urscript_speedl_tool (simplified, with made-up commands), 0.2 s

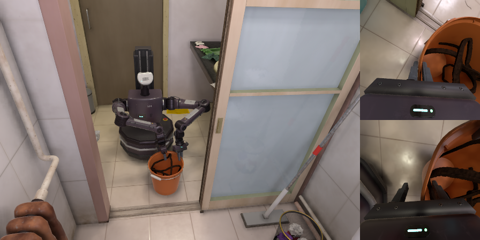R -75 1352 1432, 17 98 -6, 31 -11 -94, 63. L 59 1314 1367, 9 92 -39, -83 -14 -53, 11. Camera 1556, 2 56 83, 100 -4 0

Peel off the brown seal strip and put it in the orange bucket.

right: speedl(in_tool([0.035, 0.002, 0.004, -0.01, -0.03, 0.17]), a=5)
right: rq_move(109)
left: speedl(in_tool([0.000, 0.000, 0.000, 0.00, 0.00, 0.00]), a=5)
left: rq_move(255)
